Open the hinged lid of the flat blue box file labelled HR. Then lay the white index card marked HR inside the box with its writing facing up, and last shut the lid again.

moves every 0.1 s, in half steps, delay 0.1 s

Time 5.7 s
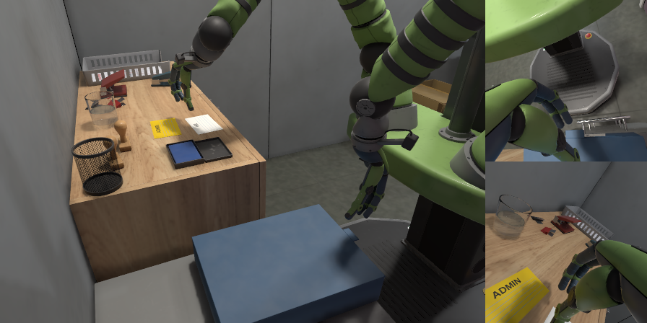C531 R456585482487598515438480576043t515512646i523570644m506570643e546477495 L558617392466589470433455441062t516498645i523421644m506420644e599479357

R500514502 L508524506498522502500
L506512504
L504504502500504500500
hold
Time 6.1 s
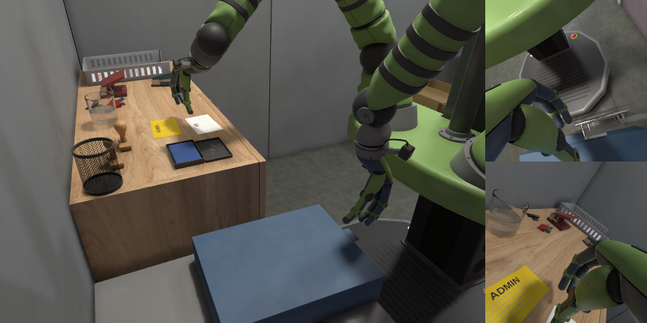C531 R455587483488598517441479578043t515512646i523570644m506570643e544479493 L559621393462589474427454450062t516498645i523420644m506420644e595481359

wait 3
L502498500
hold
R504496500
L502498500
hold
hold
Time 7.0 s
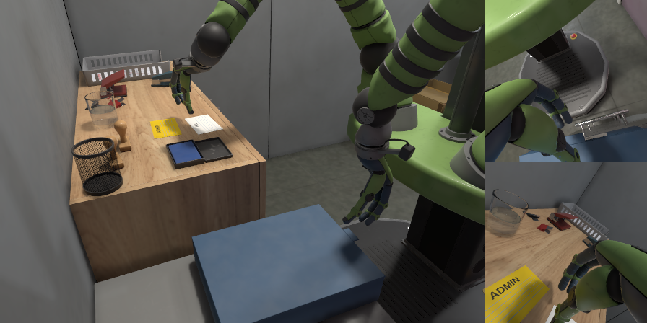C531 R456587483488598517441479578043t515512646i523570644m506570643e544479493 L559621393462589474427454450062t516498645i523420644m506420644e595481359

R496528500 L500518500
R492556500 L498538498
R492566500 L496554498
R496548500 L494556496
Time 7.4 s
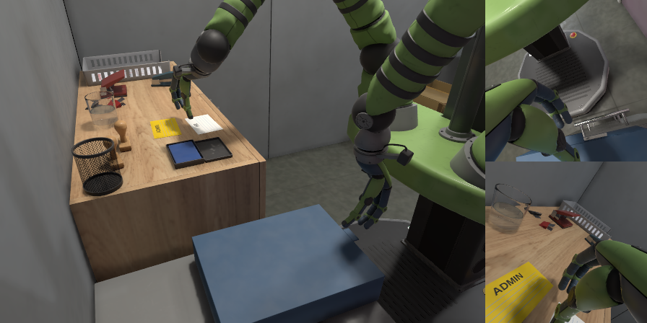C531 R454594483488598517441479578043t515512646i523570644m506570643e541482490 L559626393462589474427454450062t516498645i523420644m506420644e590484360

R502524500 L488544495
R506510502500502500500 L480530493
R514504509500508500500 L473514489
R529502517500518500500t499499500 L472506489
